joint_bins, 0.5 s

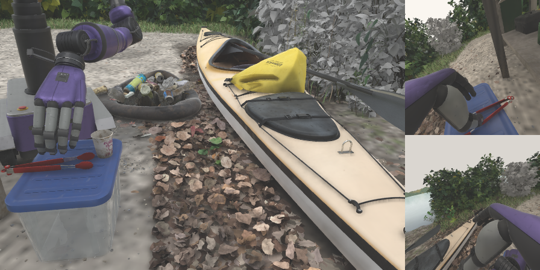R joints 63 8 -55 123 16 -81 93, 692 204 840, 13 76 -63, 99 -4 15, 168, tips 26 -19 216, 37 182 218, 7 183 219, -22 184 213, -49 181 180. L joints 45 6 -43 78 16 -53 27, 877 -41 346, 4 -22 -97, -94 31 -11, 66, tips 26 -36 217, 37 -128 219, 7 -128 219, -22 -129 213, -48 -132 191. Torso joints 182. Camera 1867 -45 778, -79 44 -43, 49 87 0

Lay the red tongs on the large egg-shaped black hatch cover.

128 128 128 128 128 128 128 255 128 128 128 128 128 128 128 128 128 128 128 128 128 128 128 127 118 128 99 123 139 130 100 128 128 128 128 128 128 128 128 128 128 128 128 128 128 128 128
